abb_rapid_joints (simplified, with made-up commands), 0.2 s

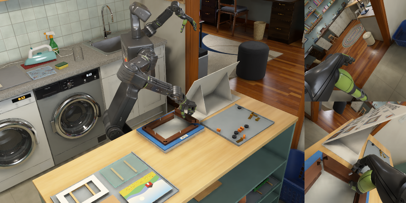R joints 68 129 -103 128 113 -28 -47, 202 -442 75, -2 1 -100, 92 39 -1, 25, tips 15 26 124, 24 66 126, 6 66 125, -10 42 56, -22 42 51. L joints 74 56 -34 101 65 -102 29, 507 338 331, 0 0 -100, -100 0 0, 96, tips 15 12 123, 21 -106 124, 4 -106 125, -13 -107 122, -28 -104 102. Torso joints 466. Base. Camera -333 -1862 1061, 19 84 -50, 96 -26 -6
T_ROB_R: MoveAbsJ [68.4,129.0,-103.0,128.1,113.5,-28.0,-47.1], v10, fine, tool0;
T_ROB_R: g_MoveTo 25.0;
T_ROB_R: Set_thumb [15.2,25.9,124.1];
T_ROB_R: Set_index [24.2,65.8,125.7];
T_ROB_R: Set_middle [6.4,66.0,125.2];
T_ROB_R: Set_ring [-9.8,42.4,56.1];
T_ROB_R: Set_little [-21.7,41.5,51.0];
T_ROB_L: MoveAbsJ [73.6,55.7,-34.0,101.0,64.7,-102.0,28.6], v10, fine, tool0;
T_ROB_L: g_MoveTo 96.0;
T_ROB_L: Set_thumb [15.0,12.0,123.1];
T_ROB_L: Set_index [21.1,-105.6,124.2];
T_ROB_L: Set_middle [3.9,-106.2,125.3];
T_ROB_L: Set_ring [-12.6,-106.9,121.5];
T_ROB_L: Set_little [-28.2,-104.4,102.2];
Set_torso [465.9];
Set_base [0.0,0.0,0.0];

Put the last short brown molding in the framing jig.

T_ROB_R: MoveAbsJ [70.0,127.4,-105.5,125.8,115.8,-28.8,-48.8], v60, fine, tool0;
T_ROB_R: g_MoveTo 10.0;
T_ROB_R: Set_thumb [16.3,42.6,119.6];
T_ROB_R: Set_index [23.0,57.2,123.5];
T_ROB_R: Set_middle [6.0,57.4,122.2];
T_ROB_R: Set_ring [-9.9,41.8,56.2];
T_ROB_R: Set_little [-21.4,41.5,50.9];
Set_base [-0.1,-0.1,0.0];
